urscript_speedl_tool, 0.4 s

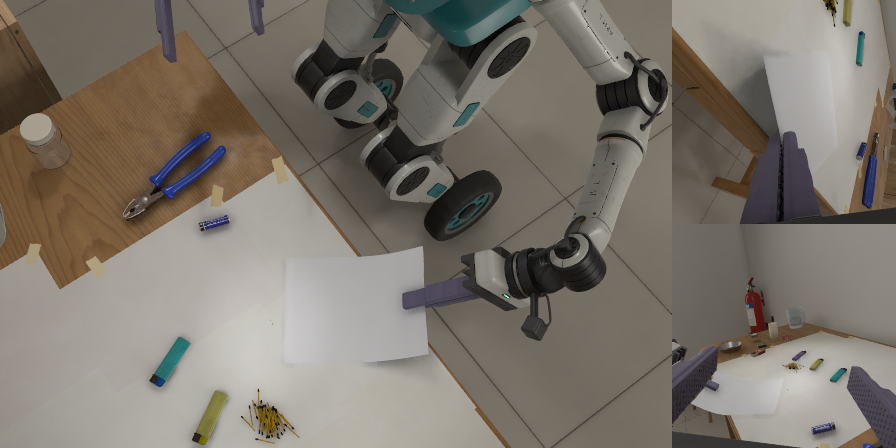R -207 1044 764, 15 7 -99, -95 29 -12, 128. L 81 1248 431, -82 57 0, -57 -82 0, 2. Camera 1280, -2 91 41, 100 3 0

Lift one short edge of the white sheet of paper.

speedl(in_tool([0.000, 0.000, 0.000, 0.00, 0.00, 0.00]), a=5) # right
rq_move(0) # right
speedl(in_tool([-0.011, 0.106, -0.082, 0.12, 0.11, -0.14]), a=5) # left
rq_move(255) # left
